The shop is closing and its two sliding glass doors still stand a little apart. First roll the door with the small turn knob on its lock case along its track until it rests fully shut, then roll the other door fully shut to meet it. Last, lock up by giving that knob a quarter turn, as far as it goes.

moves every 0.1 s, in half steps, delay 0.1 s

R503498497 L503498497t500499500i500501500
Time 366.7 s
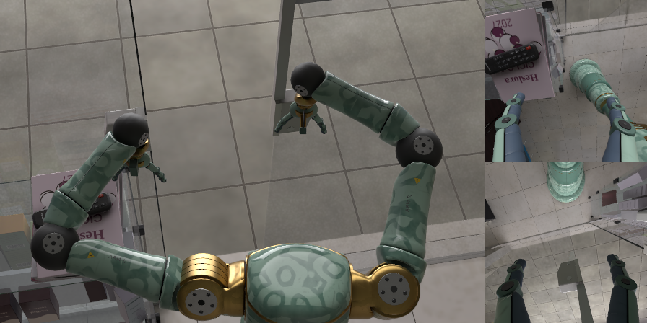C557 R536850495500600500400500503083t500451596i500549597e588817459 L452854467500600500600500497083t500550596i500451597e421826414

L498500504501496498500t500490500i500512500
L489504515501490492500t500488500
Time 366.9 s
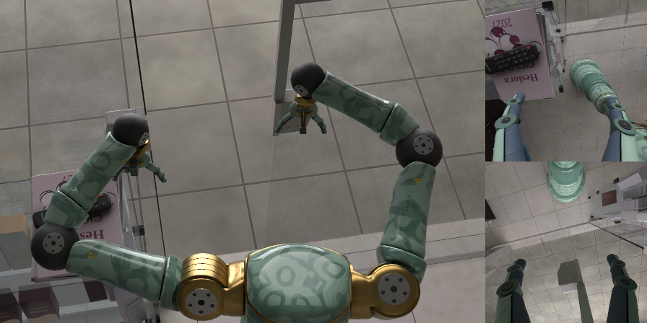C557 R536850495500600500400500503083t500451596i500549597e588817459 L452854467501600500600499498083t500547597i500453597e421826414

L475512533502480484500t500489500i500511500
L462522549505472476500t500492499i500510499e501514513
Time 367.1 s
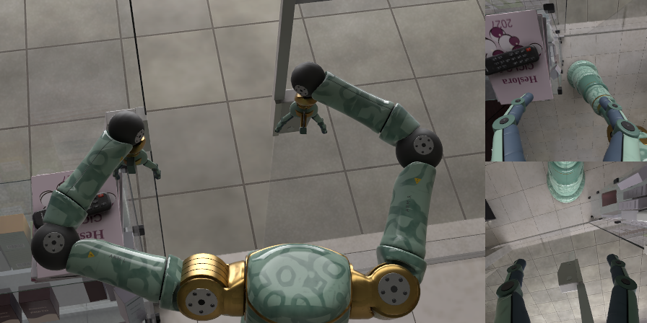C557 R536850495500600500400500503083t500451596i500549597e588817459 L450856471506600501600494505065t500538597i500462597e421826414

L452528563510464470500t500493500i500511500
L446534568516460466500i500511500
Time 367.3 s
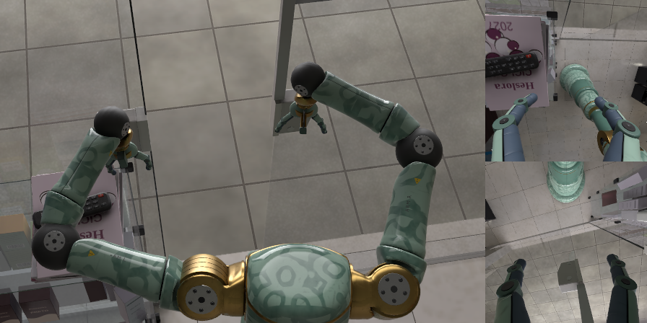C557 R536850495500600500400500503083t500451596i500549597e588817459 L445859478517598505597482517056t500534596i500468597e421828415

L445538570522458463500t500495500i500512500
L446540568524456462500t500494500i500512500
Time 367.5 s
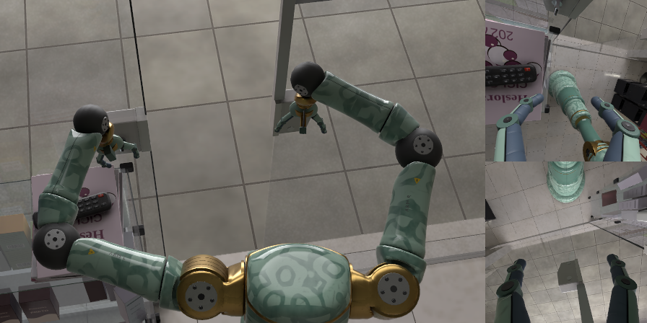C557 R536850495500600500400500503083t500451596i500549597e588817459 L440862484526596513592472527049t500532597i500472597e421829416

L447542565528454464500t500493500i500511500
R502500496 L449546561531450463500t500492500i500505500
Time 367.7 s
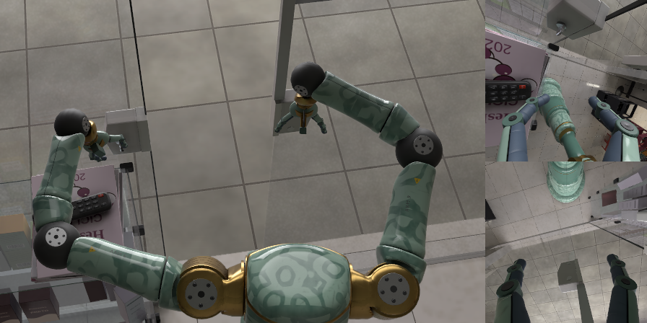C557 R536850495500600500400500503083t500451596i500549597e588817459 L433868494537588530579453540036t500527597i500481597e421831417

L451550556533446462500t500492500i500504500
L454552553533440462500t500496499i500507498
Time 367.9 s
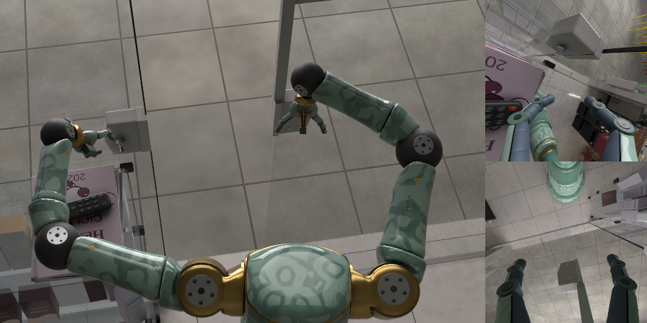C557 R536850495500600500400500503083t500451596i500549597e588817459 L429872499541580543566441546030t500524597i500483597e421832417

R503498497 L463552547532438464500t500486496i500522491
L472550541530440469500t500495500i500501500
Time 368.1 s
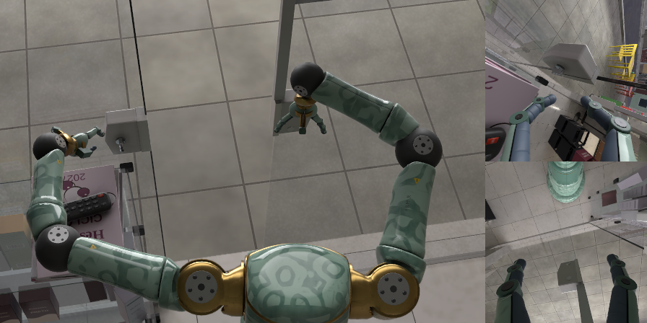C557 R536850495500600500400500503083t500451596i500549597e588817459 L424877505540568561546427551023t500521596i500486596e421835417

L483542530523450475500i500495502
L495530517516462483500i500489504
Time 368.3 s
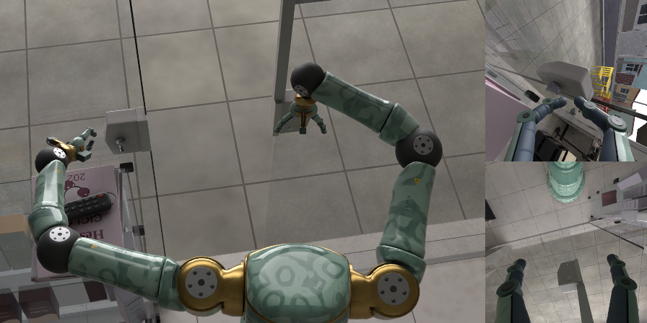C557 R536850495500600500400500503083t500450596i500549597e588817459 L421883509532558575527418551009t500514595i500494594e421837418

L501516507508478490500
L502504501503490497500
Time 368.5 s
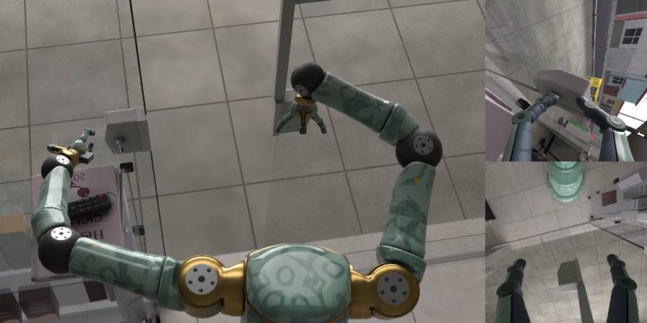C557 R536850495500600500400500503083t500450596i500549597e588817459 L420886511526552581516415550019t500516596i500486597e421839418

hold
hold
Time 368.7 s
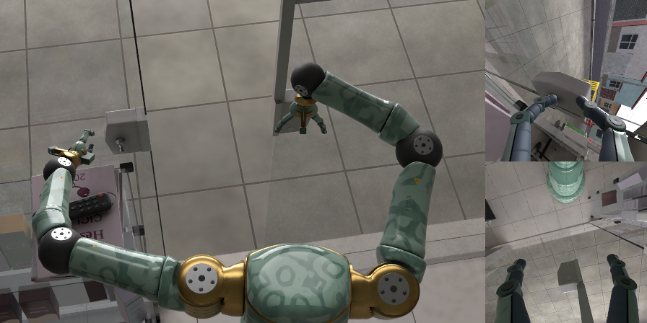C557 R536850495500600500400500503083t500450596i500549597e588817459 L420886511524552582514414550020t500516596i500485597e421839418

hold
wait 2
L507494494
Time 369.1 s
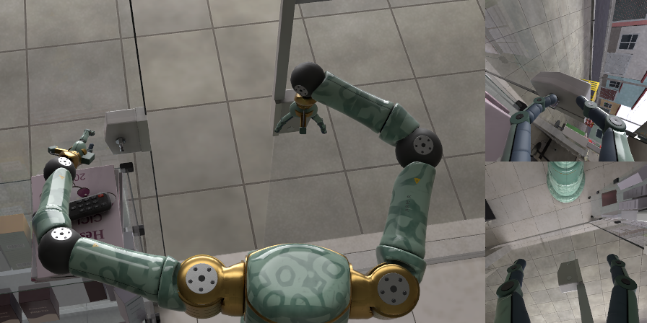C557 R536850495500600500400500503083t500450596i500549597e588817459 L420886511524552582515414550020t500516596i500485597e421839418

L507492494
hold
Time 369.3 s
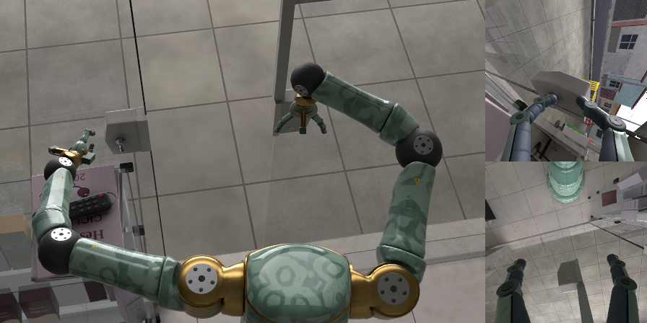C557 R536850495500600500400500503083t500451596i500549597e588817459 L421886511524552582515414550020t500516596i500485597e421839418

hold
Rt500501500i500499500 L504498500t500499500i500501500
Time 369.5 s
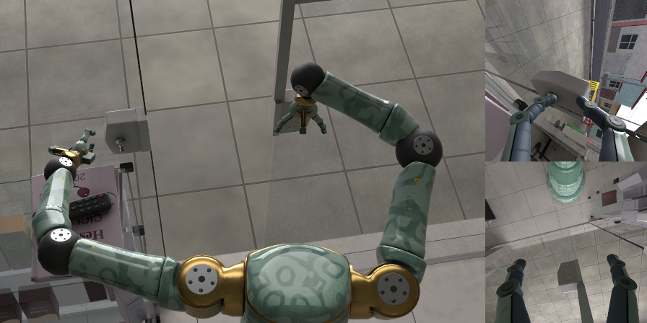C557 R536850495500600500400500503083t500450596i500549597e588817459 L421886511524552582515414550020t500516596i500485597e421839418

Rt500509500i500488500 L504506510t500495500i500505500
Rt500512500 L506514522
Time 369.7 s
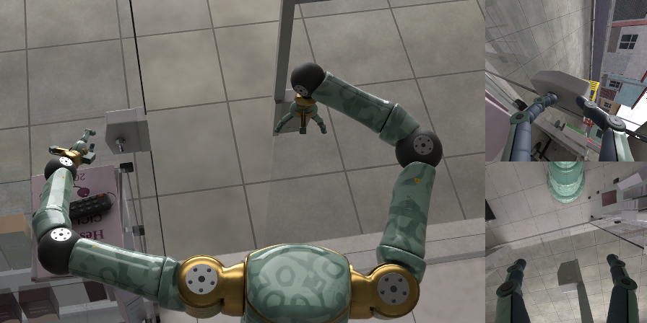C557 R536850495500600500400500503083t500451597i500548597e588817459 L421886512524552582515414550019t500516596i500485597e421839418

Rt500511500i500489500 L509518532t500495500i500505500
Rt500509499i500490499 L513520536t500496500
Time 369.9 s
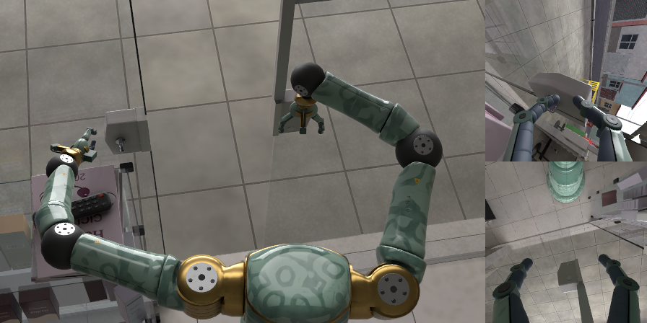C557 R536850495500600500400500503065t500461597i500537597e588817459 L421888516524552582515414550011t500511596i500489597e423841423

Rt500507500i500489500 L522518531502502501500t500492497i500512495
Rt500506500i500489500 L528514522t500497500i500503500
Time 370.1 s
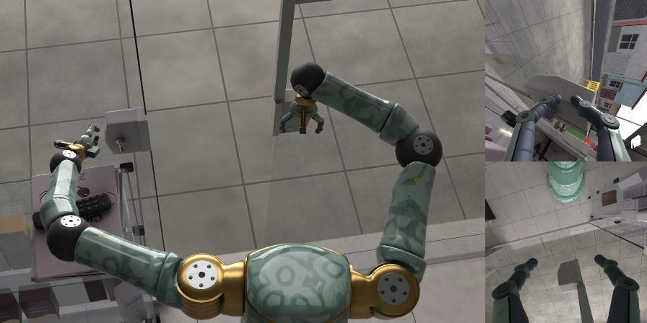C557 R536850495500600500400500503055t500466596i500532597e588817459 L423891520525551582515414549006t500508596i500492596e425842427

Rt500505500i500488500 L528506511t500491496i500514493
Rt500506500i500488500 L524498504t500502501i500497501
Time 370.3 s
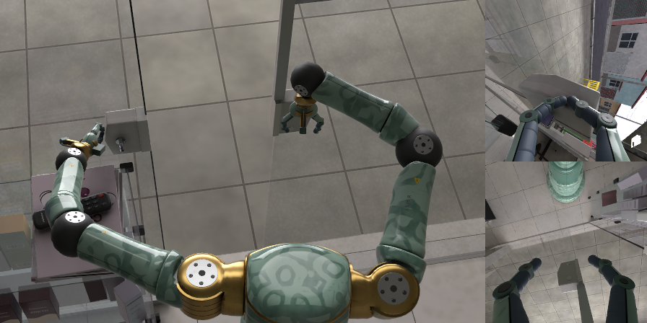C557 R536850495500600500400500503046t500469597i500526597e588817459 L425892521524551582515414549000t500505595i500496595e426843429

Rt500507500i500488500 L523498501i500497502
Rt500507500i500495500 L526498500t500503502
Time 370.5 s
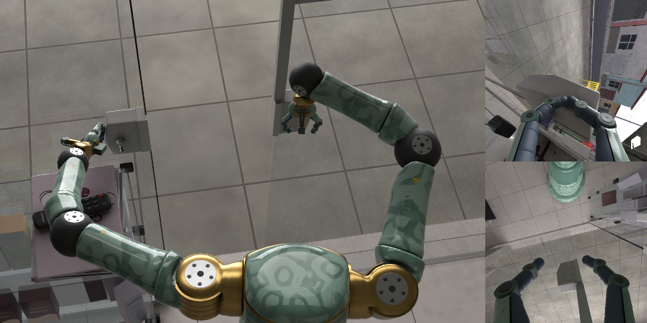C557 R535850495500600500400500503038t500472597i500521597e588817459 L425892521524551583515414549000t500505595i500496595e426843429

Rt500509500i500494500 L528498501t500504502
Rt500512500i500496500 L532498502t500505503
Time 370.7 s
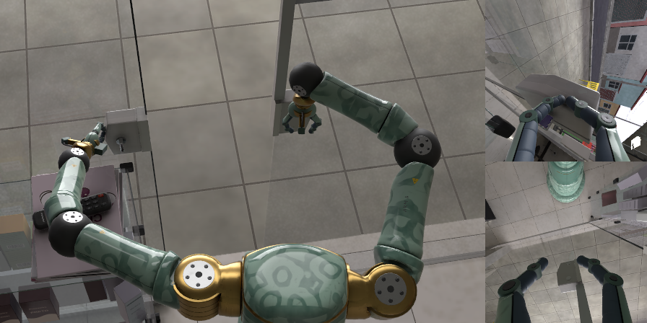C557 R536850495500600500400500503030t500476597i500516597e589817459 L425892521524551583515414549000t500505595i500494596e425843429

Rt500504499i500491498 L534498501
Rt500514495i500477489 L536498502501504498500t500506503i500498500
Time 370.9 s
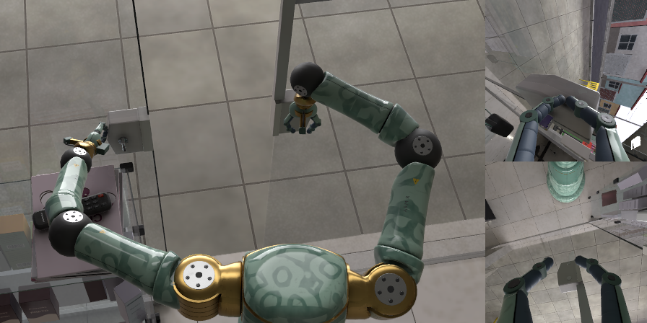C557 R536850495500600500400500503020t500483597i500514597e589817459 L427892522524551583515414549000t500505595i500494596e426842429

Rt500505499i500493498 L536498502t500506503
R503500499t500514495i500486492 L536498502t500507504
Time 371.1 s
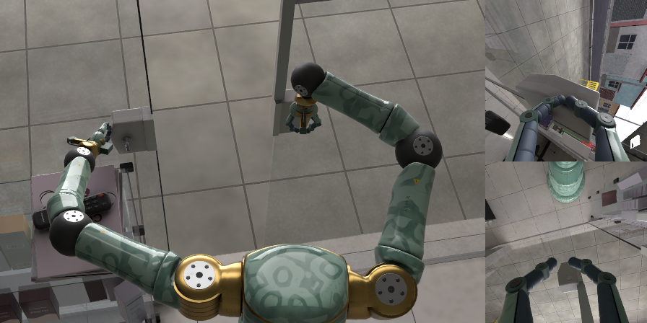C557 R536850495500600500400500503004t500488594i500503593e589817459 L429892522524550583514414548000t500505595i500494596e426842429

R507506505504504506500t500497502i500512505 L535498504502502501500t500507504
R514514512507512514500t500496502 L537498505t500508503
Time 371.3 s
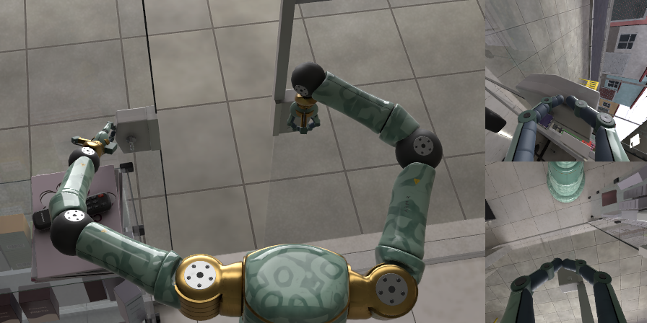C557 R537851495500600500400500503000t500492594i500500592e589817459 L432892522524550583514414548002t500505596i500492596e426842429

R528526527512520524500 L542498504503502499500t500508503
R540538540517528533500 L545498506t500508503i500501501
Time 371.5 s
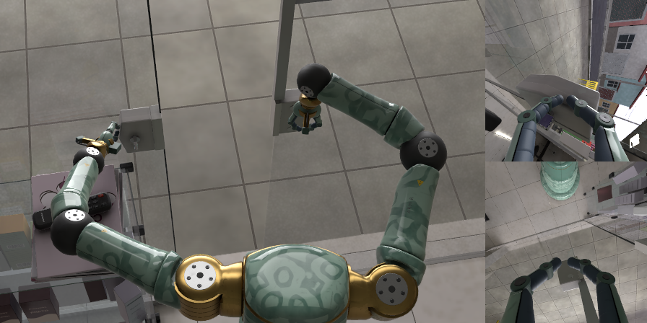C557 R538853497494600504401493509009t500489596i500508596e591819459 L434892523524549584514413547002t500505596i500492596e426842430

R547546550521534539500 L552498506t500509503i500501500
R549550555522536541500 L556498506503504499500t500509503
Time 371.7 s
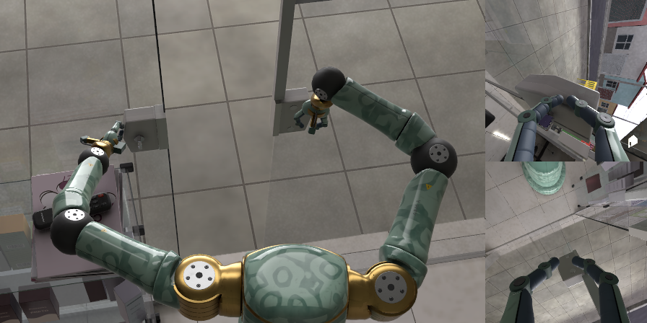C557 R542857503482598512404480519014t500487596i500512597e597823458 L436892523524549584514413547002t500506596i500492597e426842430

R550554557524538542500 L560498507t500510503
R549556555525538543500 L562498506503504499500
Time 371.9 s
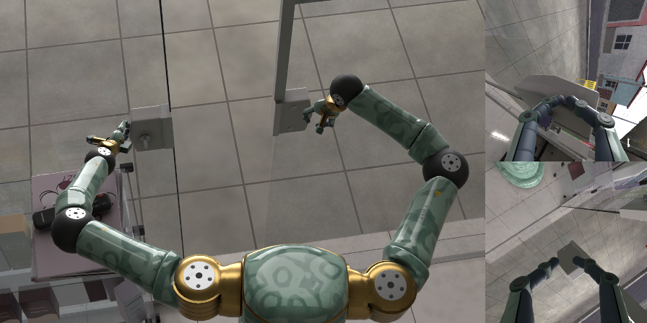C557 R547864511467591526414459531014t500487596i500512597e607832454 L441892524524548585513412546002t500506596i500493597e427842431

R544556555525538543500e535550478 L564498507503504499500t500510503
R542556556525536545500 L564498507503504499500t500511504
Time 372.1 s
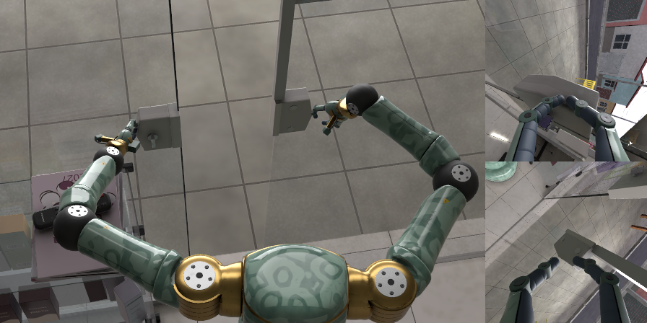C557 R552870517458582539427444538014t500487596i500512597e612837451 L446892525524547585513412545002t500506596i500493596e428842433

R538558555525536545500 L563496509503504499500
R532560552525536543500 L560496507503504499500t500511504
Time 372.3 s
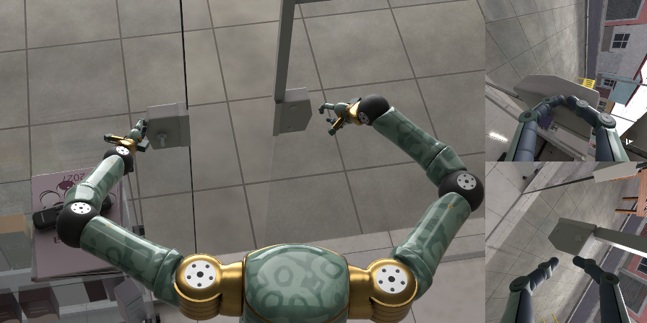C557 R556876523451570552443429541014t500487596i500512597e614843449 L452892526525546585513411544002t500506596i500493596e429842434

R523556549524532540500 L555496508503504499500
R513550542522526535500 L550498505503502499500t500511503
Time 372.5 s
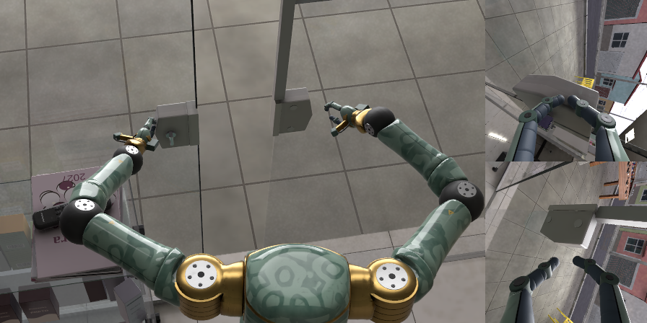C557 R558881528449561561455421541014t500487596i500512597e614846448 L456892526526545585513411543003t500507596i500493596e429842435

R506536528517520527500 L543498505503502499500
R498522514510512517500 L537496505503502499500
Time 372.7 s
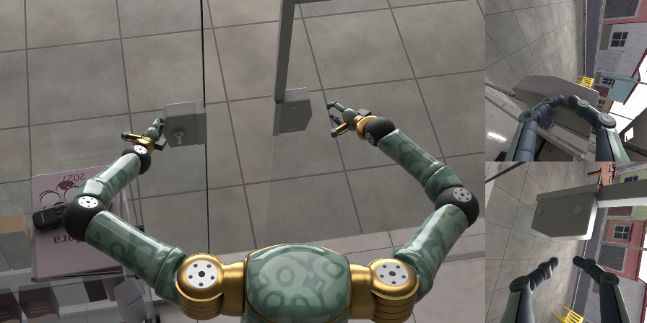C557 R559886532448549570468413538014t500487596i500512597e613852448 L460892527526544586513410543004t500508597i500493596e430843437

R498510506505506509500 L529496503503502499500
L527496503503502499500
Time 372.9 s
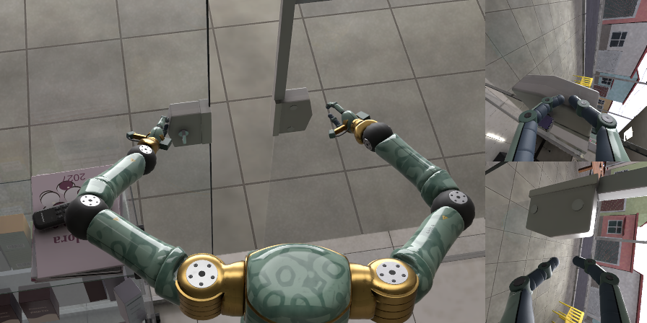C557 R558888534449544573475410537014t500487596i500512597e611856448 L462892527526543586512410542004t500508596i500493596e431843438

hold
hold
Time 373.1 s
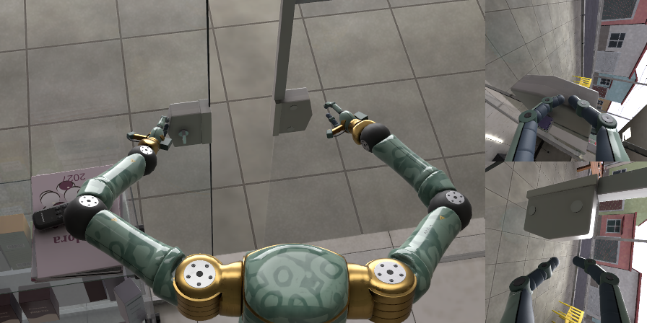C557 R558888534449544574475410536014t500487596i500512597e611856448 L462892527525543587512410541004t500508596i500493596e431844438

R507500499 Lt500510503
L525496502
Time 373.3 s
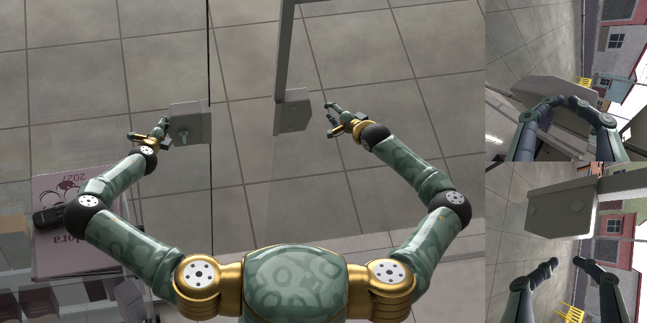C557 R558888534449544574475410536014t500487596i500512597e611856448 L462892527525543587512410541003t500507596i500493596e431843438

R502500505t500505500i500495500 L520496500t500521501i500488500
R498504516 L510496496t500523501i500486500
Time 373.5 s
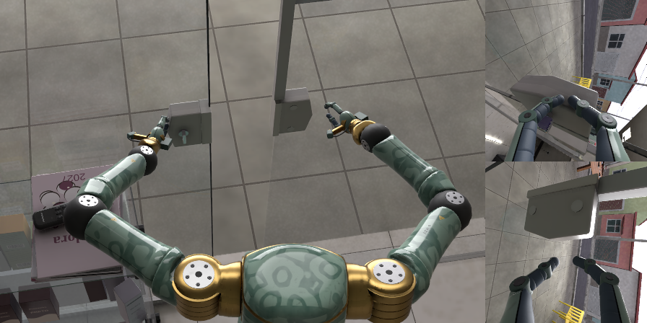C557 R558888534449544574475410536013t500488596i500512597e611856448 L462892527525543587512410541005t500508596i500492596e431843438

R487508525 L504496491501504503500t500525501i500485500
R480512528t500507497i500489495 L502496490504504506500t500522501i500487500
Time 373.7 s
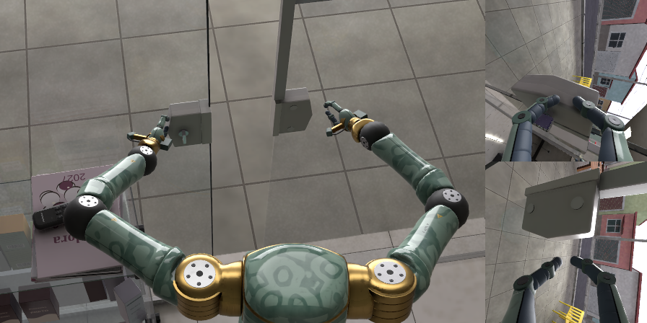C557 R557889537449544574475410537006t500492596i500508597e608857450 L462892527526543587513410541023t500517595i500483596e431844437

R474512526t500501500i500497499 L503496486510504517500i500495500
R469508517501500498500i500501501 L505498478516502528500t500512501i500502501
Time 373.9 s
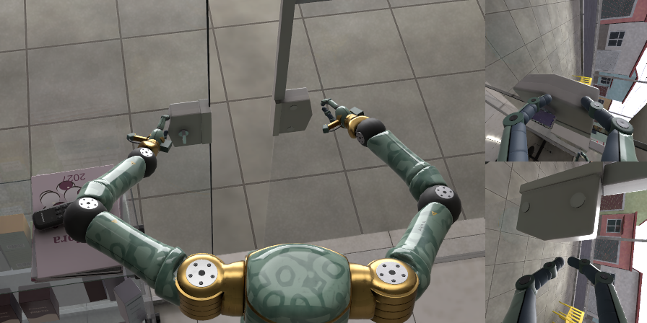C557 R555891540449544574475410537000t500494595i500504595e606857452 L462892526525542587515409539034t500524596i500478596e430844437

R470504505e471496518 L508502471521502539500t500506501i500505501e493514486
R476500496e481492514 L512504466524500551500t500500501
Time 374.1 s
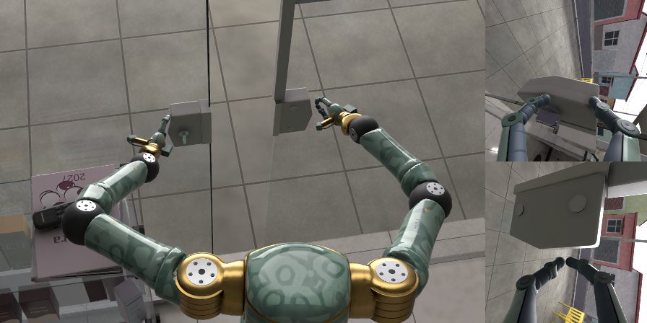C557 R551892542449545574474411536002t500493596i500506596e601857454 L461893523519538591529410532041t500532596i500480597e429845434

R486498492 L523506466525500560500t500495501i500503500
R488498493i500503501 L523508471525498566500t500490500
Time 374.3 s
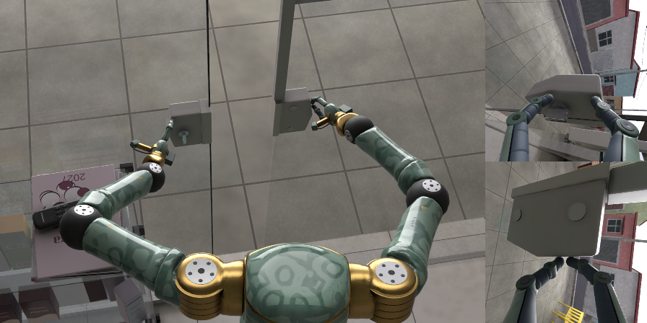C557 R550892542450545574474410536002t500493596i500505596e600857455 L463893521513534593543413526039t500531597i500482597e429846434

R485498494 L518510473524496568500t500488500
R482498492t500499501i500503501 L517512475520496571500
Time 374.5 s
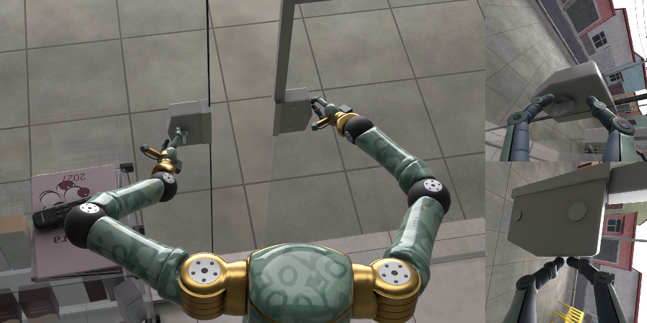C557 R550892542450544574474410536002t500493596i500505596e600857455 L466894517502526597567428518030t500523597i500482597e430848436

R475498492i500504501 L519514480517496570500
R470498490 L523514486513496568500t500497499
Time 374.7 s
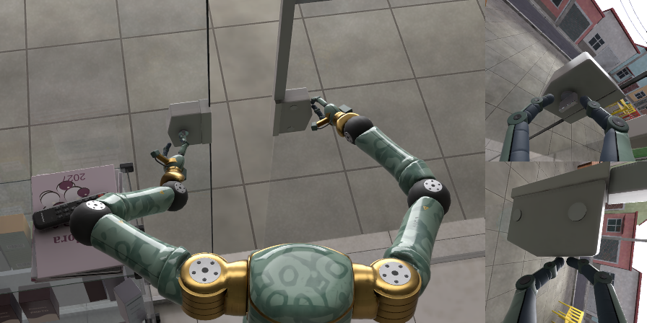C557 R550892542450545574474411536002t500493596i500505596e600857455 L469896515495520598584447515026t500519597i500482597e433849439

R463498489 L523514492508496564500
R457498489t500499501i500505502 L520516499503496560500e541510543
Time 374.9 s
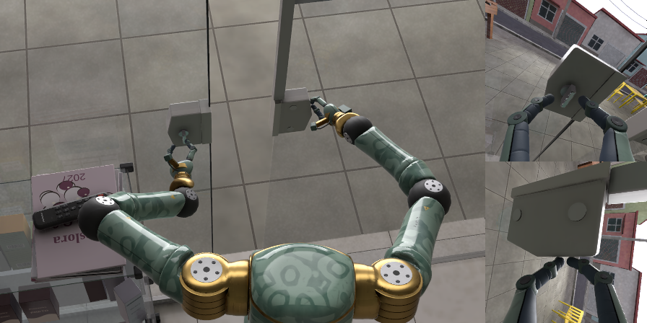C557 R550892542450545574474411537002t500493596i500506596e600857455 L471897515491516598592463515025t500518597i500482597e434850440

R451498488 L515514506503498551500e540506540
R447498487t500499501 L507512516500500541500
